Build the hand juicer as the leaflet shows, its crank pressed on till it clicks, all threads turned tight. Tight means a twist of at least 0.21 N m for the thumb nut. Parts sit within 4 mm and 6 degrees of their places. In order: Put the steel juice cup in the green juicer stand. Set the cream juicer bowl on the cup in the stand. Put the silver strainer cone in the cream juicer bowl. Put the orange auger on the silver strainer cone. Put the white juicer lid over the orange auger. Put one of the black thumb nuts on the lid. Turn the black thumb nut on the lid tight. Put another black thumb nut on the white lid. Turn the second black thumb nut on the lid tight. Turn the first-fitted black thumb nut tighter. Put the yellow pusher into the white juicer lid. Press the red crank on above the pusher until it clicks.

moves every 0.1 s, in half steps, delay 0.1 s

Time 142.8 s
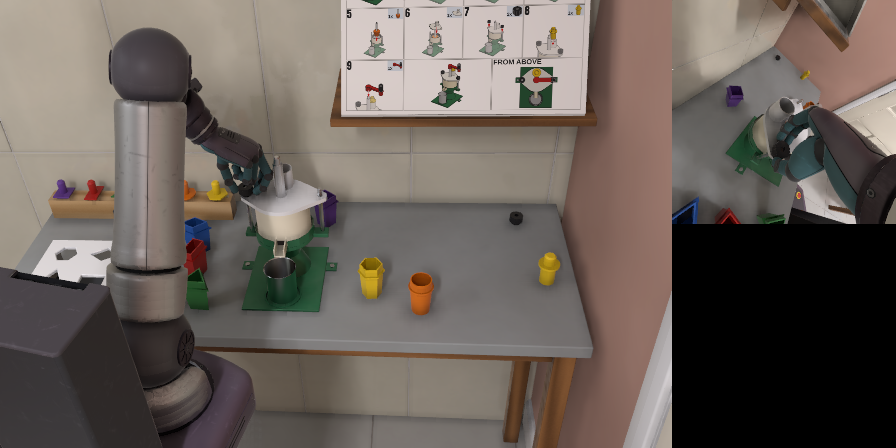C538 R448689528500600500600500509027t514525624i523567625m506567625r491540559l479540554e439592449

R500498494503374500500t501500500i500497500m501496500r499500507l500499506
R501498496503418500500t502499501
R500498497503486500500
R499498499501556501500t501502500i500501500m500501500
R499498499500608500500t501508498i500498499m500498499r500500498l501500499e484522574
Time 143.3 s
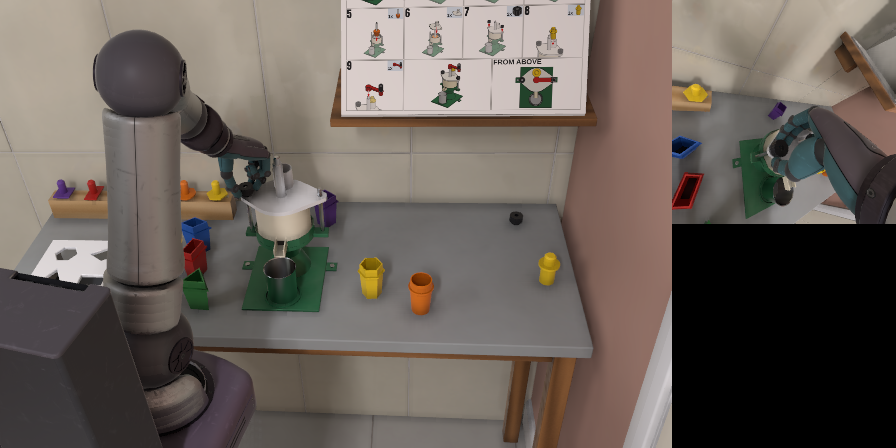C538 R448689528500600500567500574025t515524624i523565625m507564625r490540566l478539559e441587434

R500498500500636500500t501513497i499495499m499496498r500500497l501500497
R501498499500648497500t501513497m499494498
R501498499500652497500t502513497i499494499m500494498r500500497l501500497
R501498496499654499500t503513497m500494498r500500497
R501498496499654499500m500494498l501501498
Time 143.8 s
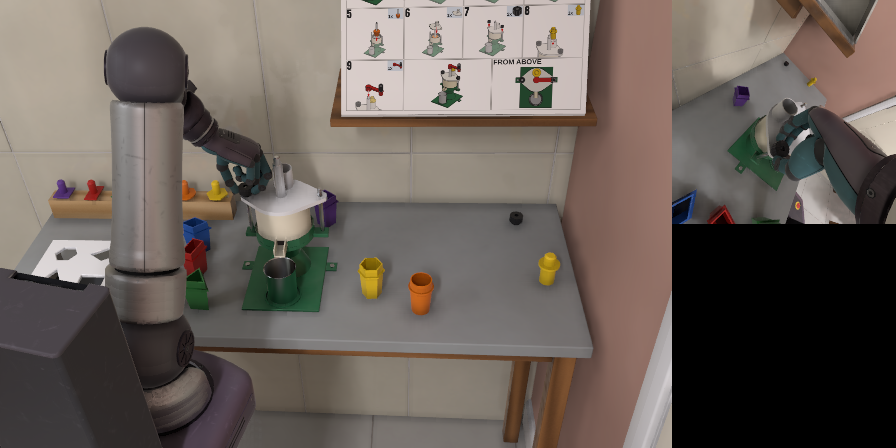C538 R448689528500600500599500488021t514528624i523564625m506563625r490540562l479539556e438596456

R500498497497652500500r500500497l500500498
R501498499497652500500l500500498
R501498499497628500500
R503498497497584500500i499494498m500493498r500501498l500501498
hold
